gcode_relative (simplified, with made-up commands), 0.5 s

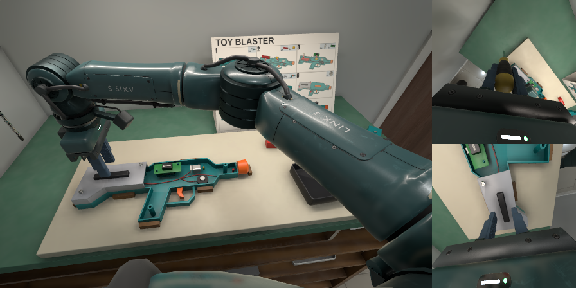R 484 107 105, 0 0 -100, -98 20 0, 33. L 586 277 300, 0 0 -100, 35 -94 0, 29. Base. Head -19 43. Camera 108 -27 462, 69 -24 -68, -33 -95 0

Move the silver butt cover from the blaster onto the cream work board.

T1 G91 G1 X0.6 Y0.7 Z-5.2 A0.0 B0.1 C-0.2 S33.0
T2 G91 G1 X0.0 Y0.0 Z0.0 A0.0 B0.0 C0.0 S0.4
